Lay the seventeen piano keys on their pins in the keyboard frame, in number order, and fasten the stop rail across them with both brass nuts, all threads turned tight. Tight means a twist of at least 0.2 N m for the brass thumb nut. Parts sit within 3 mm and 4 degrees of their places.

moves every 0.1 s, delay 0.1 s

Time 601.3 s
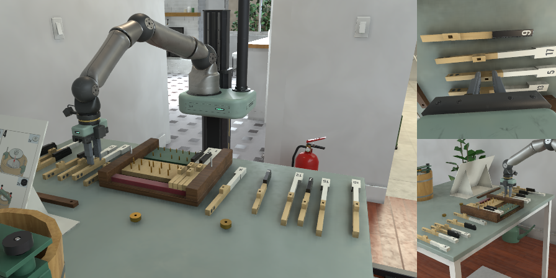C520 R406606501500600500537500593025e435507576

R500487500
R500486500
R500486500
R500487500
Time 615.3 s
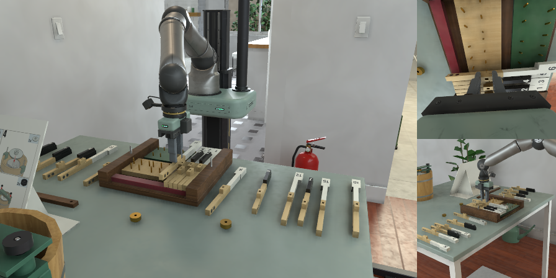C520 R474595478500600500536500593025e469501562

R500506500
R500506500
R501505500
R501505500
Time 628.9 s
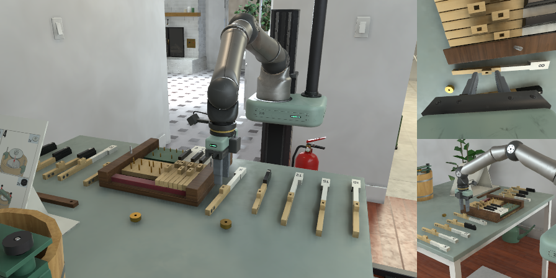C520 R506600456500600500542501591038e525507538

R500517499
R500512499
R500509500
R500505500
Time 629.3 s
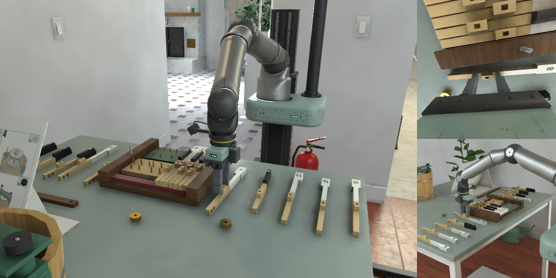C520 R506607455500600500542500591038e525511536

hold
R500500500500500500475
hold
hold
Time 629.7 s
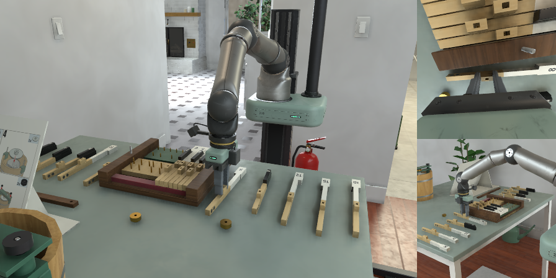C520 R506608455500600500542500591025e525512536

hold
R500499500
R500495500
R500488500
R500478500
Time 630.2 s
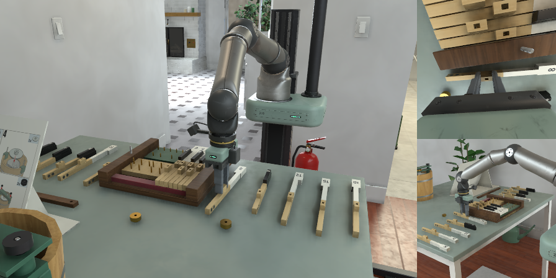C520 R506606455500600500542500591025e525511536

R499470502
R492463506
R483461511501499500500
R472469518501498499500
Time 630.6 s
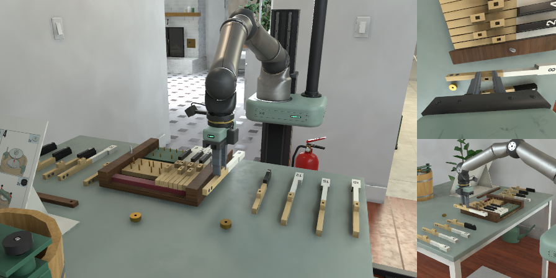C520 R503592457500600500542500591025e525504539

R463482524500498499500
R458492527500498500500
R458497527500498500500
R458500527500498500500
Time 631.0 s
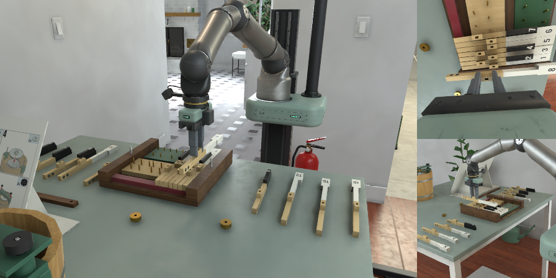C520 R487585468500600500539500592025e518497547

R459501526500498500500
R466506522
R474511517
R484513510
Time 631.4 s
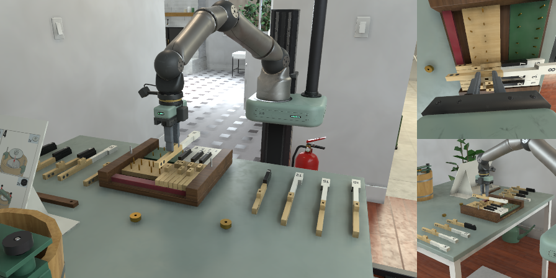C520 R470586479501600500537500593025e509497554

R493512504500499501500
R499507501
R500502500
hold
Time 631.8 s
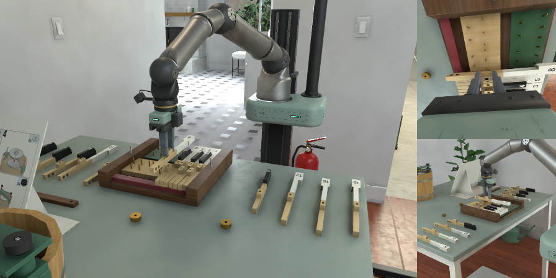C520 R467590480500600500536500593025e507499555

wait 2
R501502500500501499500
R501505501
R500506501
R500505500
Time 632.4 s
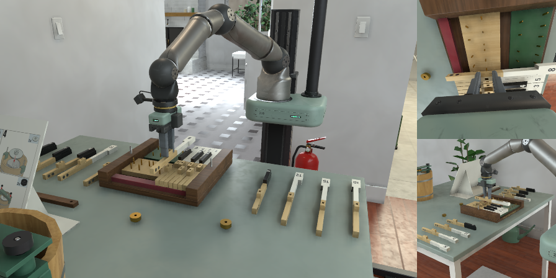C520 R468592480501600500537500593025e507500555

R500505500
R500505500
R500505500
R500506500
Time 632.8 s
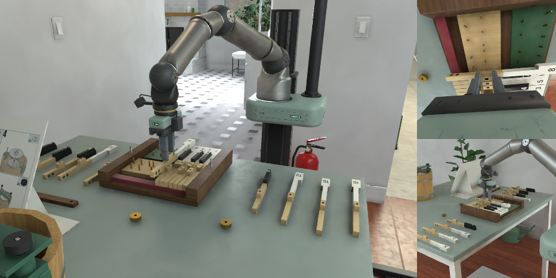C520 R467594481501600500537500593025e506501555

R500506500
R500505500
R500505500
R500506500
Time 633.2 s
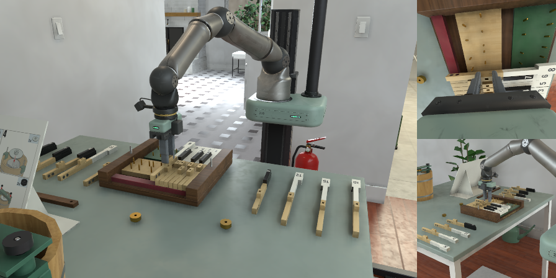C520 R468596480501600500537500593025e506502554

R500506500
R500505500
R500503500
hold
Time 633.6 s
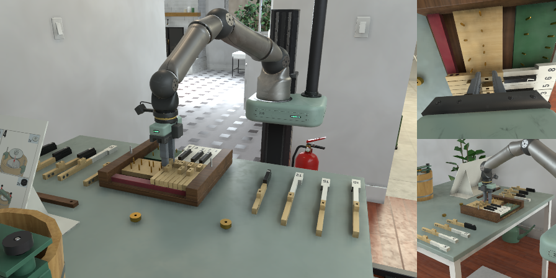C520 R468599480501600500537500593025e506504554

R500501500
hold
R500501500500500500513
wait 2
R500494500
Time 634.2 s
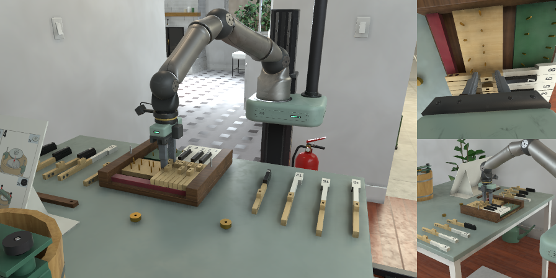C520 R468599481501600500537500593038e506504554

R500486499
R503480492500501500500
R509478480
R514484468500502500500
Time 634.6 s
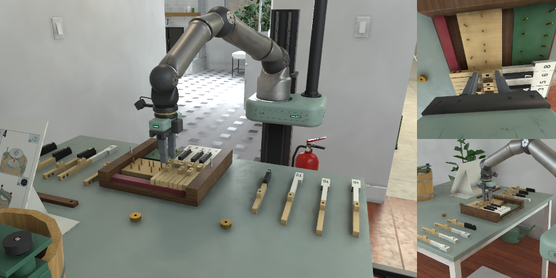C520 R468594479500600500537500593038e507502554

R517493460
R516499461500502500500
R514501468500502500500
R508501480
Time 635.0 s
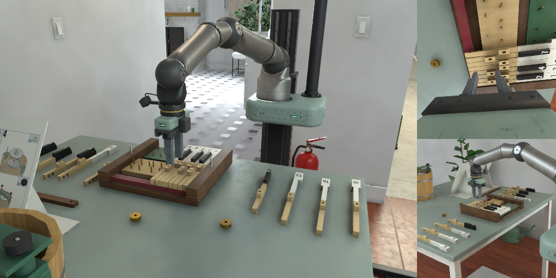C520 R475589463501600500540500592038e513512543

R503501492
hold
hold
hold
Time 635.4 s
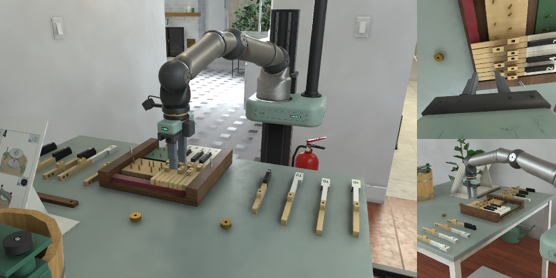C520 R477590458501600500541500591038e516519539

hold
hold
R499500499
hold
hold
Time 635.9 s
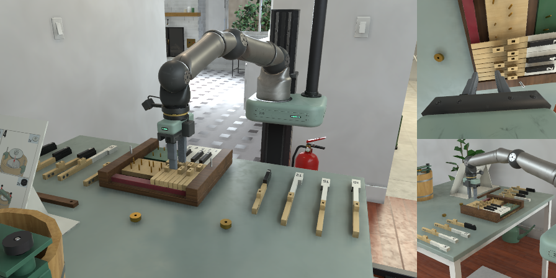C520 R477590458501600500541500591038e516519539

hold
B500499500
B500494500
B500485500
B500476500
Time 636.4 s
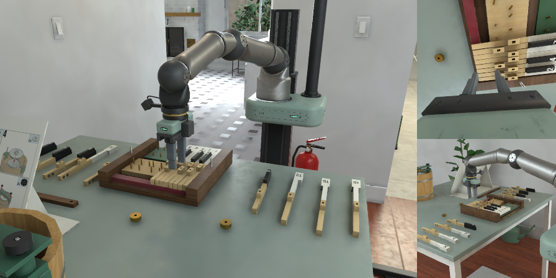C520 R476590458500600500541500591038e515519539

B501467500
B501459501
B500452501
B500446500
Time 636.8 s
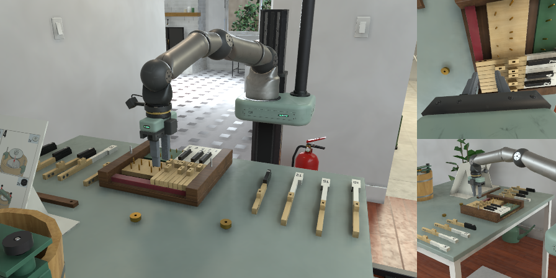C520 R463590463500600500541500591038e502519544

B500441500
B501437501
B501434501
B500433500
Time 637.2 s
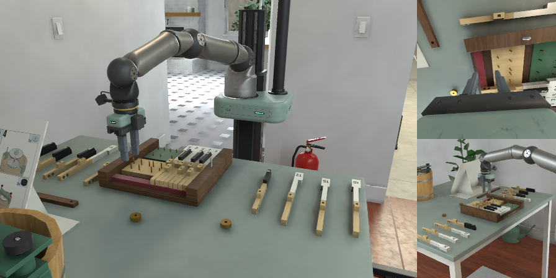C520 R439590472500600500540500591038e478519553

B500433500
B500435501
B500438501
B500442501
